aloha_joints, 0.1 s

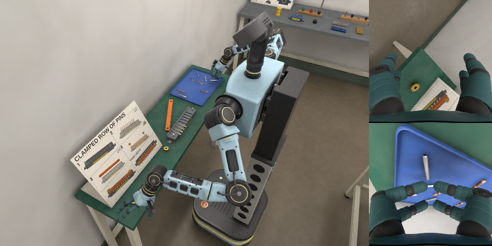R joints 87 89 -119 94 106 -33 -125, 444 -468 46, 40 21 -89, -46 89 1, 8, tips 19 -12 110, 19 12 110, -19 12 109, -19 -12 109. L joints -53 29 49 125 26 -72 -136, 240 599 84, 23 50 -84, 50 68 54, 112, tips 19 66 131, 19 -66 131, -19 -66 131, -19 66 131. Torso joints 695. Base. Camera -191 911 1134, 37 -59 -72, -85 -53 1
[-0.916, 0.515, 0.848, 2.174, 0.461, -1.260, -2.374, 1.00, 0.019, 0.066, 0.131, 0.019, -0.066, 0.131, -0.019, -0.066, 0.131, -0.019, 0.066, 0.131, 1.510, 1.555, -2.081, 1.635, 1.849, -0.584, -2.183, 0.07, 0.019, -0.012, 0.110, 0.019, 0.012, 0.110, -0.019, 0.012, 0.109, -0.019, -0.012, 0.109, 0.695, 0.000, 0.000, 0.000]

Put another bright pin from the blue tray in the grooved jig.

[-0.916, 0.514, 0.848, 2.174, 0.462, -1.260, -2.374, 1.00, 0.019, 0.066, 0.131, 0.019, -0.066, 0.131, -0.019, -0.066, 0.131, -0.019, 0.066, 0.131, 1.494, 1.542, -2.087, 1.598, 1.902, -0.568, -2.251, 0.07, 0.019, -0.012, 0.110, 0.019, 0.012, 0.110, -0.019, 0.011, 0.109, -0.019, -0.012, 0.109, 0.695, 0.000, 0.000, 0.000]
